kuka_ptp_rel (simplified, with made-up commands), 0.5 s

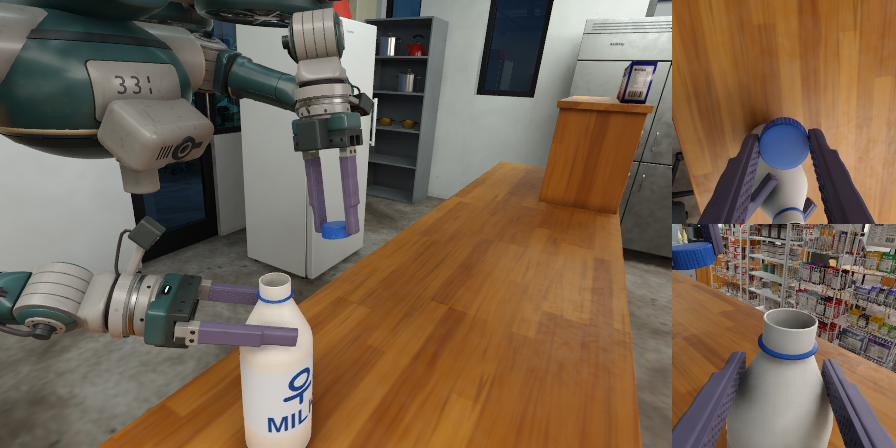R joints 4 30 -34 105 56 -13 150, 409 -32 1130, 73 67 -17, 68 -74 0, 61. L joints 72 22 -58 95 -116 108 151, 398 86 1205, 19 -5 -98, 98 1 19, 39. Torso joints 781. Camera 656 -317 1387, -50 79 -36, 83 55 3

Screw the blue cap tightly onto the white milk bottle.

R: PTP_REL {A1 -0.07, A2 -0.14, A3 0.34, A4 0.15, A5 0.11, A6 -0.20, A7 -0.22}
R: GRIP(54.3)
L: PTP_REL {A1 13.02, A2 -27.64, A3 -11.32, A4 -42.19, A5 7.87, A6 -5.14, A7 1.16}
L: GRIP(33.1)
SET_torso({t1 -1.6})
